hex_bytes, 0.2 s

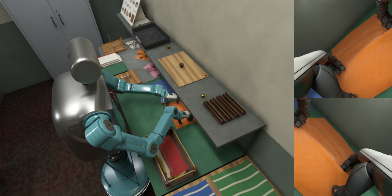R 141 1050 712, 1 100 0, 93 -1 36, 47, tips 15 23 123, 21 82 126, 4 88 125. L 76 1049 881, 1 100 1, -93 1 -36, 64, tips 15 -8 124, 21 -86 125, 4 -87 126. Base. Camera 1064, -9 73 68, 99 12 0

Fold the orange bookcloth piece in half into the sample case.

7FD7FA7FA8008008007A180080080080080080080080080080080080080080080051D8007E18018008128007FF80C7F1800800800
